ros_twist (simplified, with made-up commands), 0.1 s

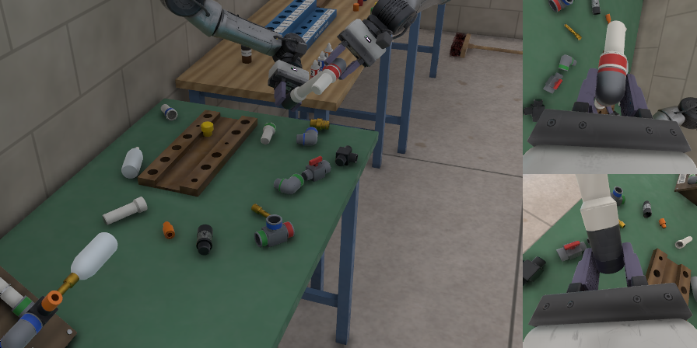R 269 -255 1000, 80 -44 -41, -24 -86 46, 35. L 442 -224 1150, -1 -81 -58, -53 -49 69, 34. Base. Camera 1594 -946 1730, -77 35 -53, 43 90 -3

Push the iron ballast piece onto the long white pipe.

right_twist: {linear: {x: 0.000, y: 0.000, z: 0.000}, angular: {x: 0.00, y: 0.00, z: 0.00}}
right_gripper: {position: 0.053}
left_twist: {linear: {x: 0.000, y: 0.000, z: 0.000}, angular: {x: 0.00, y: 0.00, z: 0.00}}
left_gripper: {position: 0.000}
cmd_vel: {linear: {x: 0.000, y: 0.000}, angular: {z: 0.00}}
